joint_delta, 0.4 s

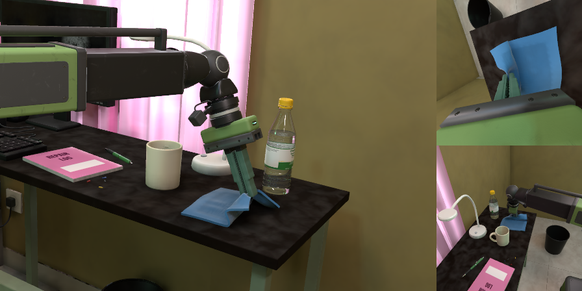R joints 15 185 -23 -82 -17, 739 -287 49, 3 -41 -91, -6 91 -41, 4. Torso joints 483. Camera -153 -705 419, 84 47 -27, 50 -86 8

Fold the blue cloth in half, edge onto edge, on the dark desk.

R573537659460414496
